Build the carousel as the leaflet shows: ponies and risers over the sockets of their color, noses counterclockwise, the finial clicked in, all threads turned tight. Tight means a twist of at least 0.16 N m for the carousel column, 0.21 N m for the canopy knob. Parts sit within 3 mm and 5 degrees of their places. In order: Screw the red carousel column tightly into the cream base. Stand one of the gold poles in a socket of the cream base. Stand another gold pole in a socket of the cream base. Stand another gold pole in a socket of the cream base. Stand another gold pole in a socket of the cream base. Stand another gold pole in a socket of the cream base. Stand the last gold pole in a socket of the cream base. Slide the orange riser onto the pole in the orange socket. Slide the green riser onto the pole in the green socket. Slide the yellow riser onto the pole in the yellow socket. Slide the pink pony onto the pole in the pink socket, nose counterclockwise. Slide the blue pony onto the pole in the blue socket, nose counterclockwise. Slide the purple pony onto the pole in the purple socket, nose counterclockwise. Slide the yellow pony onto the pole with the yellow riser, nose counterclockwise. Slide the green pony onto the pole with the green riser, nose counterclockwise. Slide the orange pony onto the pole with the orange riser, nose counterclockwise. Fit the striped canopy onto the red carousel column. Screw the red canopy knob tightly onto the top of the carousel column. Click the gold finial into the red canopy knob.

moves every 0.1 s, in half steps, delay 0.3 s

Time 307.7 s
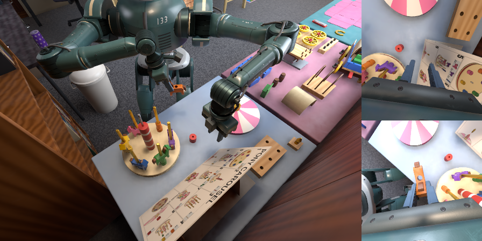C555 R482632382531595499495501400022e389589377 L525644333500600500559500419035e577585387

R462476467499518502500
R477496480
R490510490500502500500
R497514498
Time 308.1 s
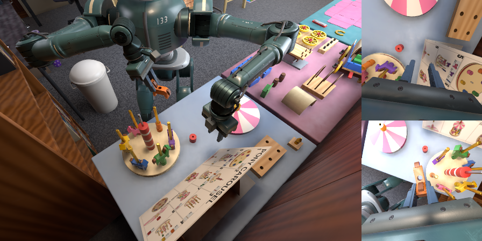C555 R471622373529595491467501406022e381585380 L525644333500600500559500419035e577585387

R500508500
hold
R500502500
hold
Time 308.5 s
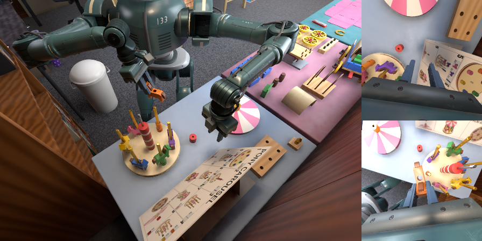C555 R468623370528596490464501407022e379585381 L525644333500600500559499419035e577585387

hold
hold
R497506490
R492512481
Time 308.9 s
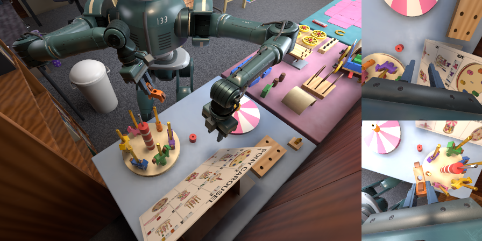C555 R468623370528596490464501407022e379585381 L525644333500600500559499419035e577585387

R489520472
R489524472
R491528478
R496526489
R498520496
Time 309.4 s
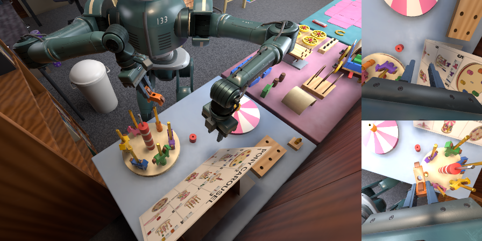C555 R466626366528596491464501407022e377588381 L525644333500600500559499419035e577585387

R500512500
R500510500
R500510500
R500514500
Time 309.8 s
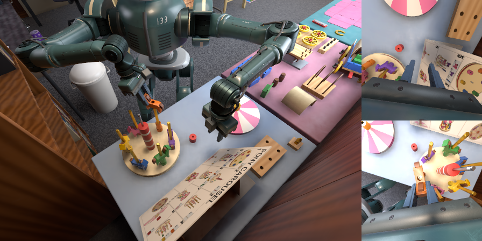C555 R466631363528596490464501407022e376591381 L525644333500600500559499419035e577585387

R500520500
R500532500
R500542500
R500554500e494520501
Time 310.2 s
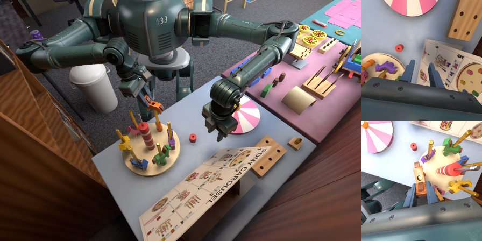C555 R466634363528596490464501407022e376592381 L525644333500600500559499419035e577585387

R500564500
R500568500
R502566501
R502556501
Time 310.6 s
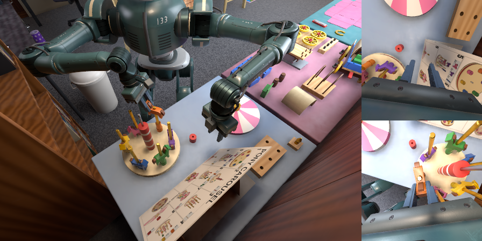C555 R466644363528596490464501407022e376597381 L525644333500600500559499419035e577585387

R499544502
R500528500
R500516500
R500508500
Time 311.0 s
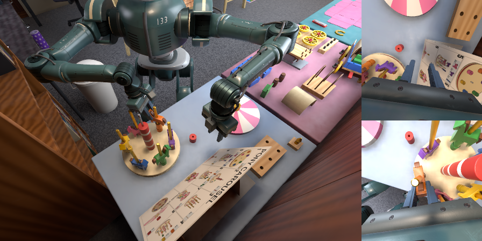C555 R466656364528595490464501407022e376604381 L525644333500600500559499419035e577585387

hold
hold
R500500500
hold
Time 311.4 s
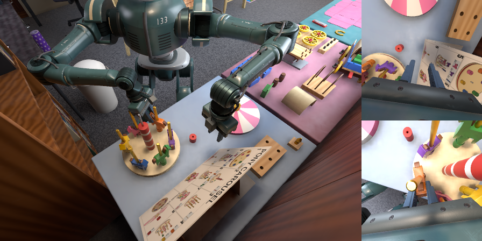C555 R466659364528595490464501407022e375605381 L525644333500600500559499419035e577585387

hold
R500500500500500500513
hold
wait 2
R500494500 L505502506500502500521
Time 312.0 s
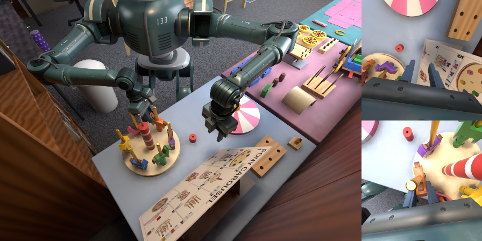C555 R466660364528595490464501407032e375605381 L525644333500600500559499419035e577585387

R500480500 L512504517
R500456500 L526512539500506500500
R500430500 L542520564500510500500
R502408501 L556526585500514500500
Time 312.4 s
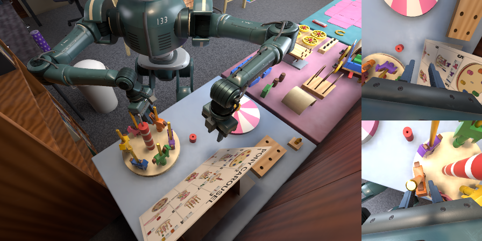C555 R466659364528595490464501407035e375605381 L525644333500600500559500419041e577586388

R502396501 L564530598500516500500e563528593
R492404504502502501500 L567532603502516501500e563532610
R473426510503504502500 L566532605502516501500
R445456516504506505500 L568534606501518498500
